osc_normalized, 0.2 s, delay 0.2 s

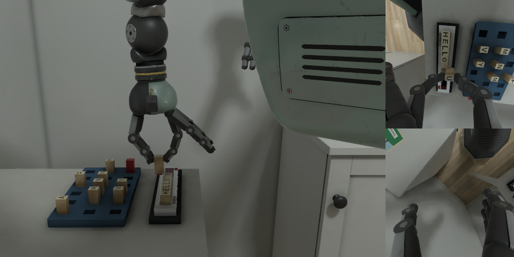R 413 -478 245, 0 0 -100, 0 100 0, 126, tips 0 -75 145, 23 74 147, 0 74 147, -23 74 147. L 423 -55 90, -8 -1 -100, 77 64 -7, 14, tips 0 16 146, 23 -103 128, 0 -16 148, -23 -103 129. Base. Camera -24 403 325, 59 -76 -27, -78 -62 1

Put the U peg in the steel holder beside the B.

[0.000, 0.000, 0.000, 0.000, 0.000, 0.000, -1.00, 0.000, 0.000, 0.000, 0.000, 0.000, 0.000, 0.000, 0.000, 0.000, 0.000, 0.000, 0.000, 0.000, -0.027, 0.001, 0.000, 0.000, 0.000, 0.99, 0.000, 0.000, 0.000, 0.000, 0.000, 0.000, 0.000, 0.000, 0.000, 0.000, 0.000, 0.000, 0.000, 0.000, 0.000]
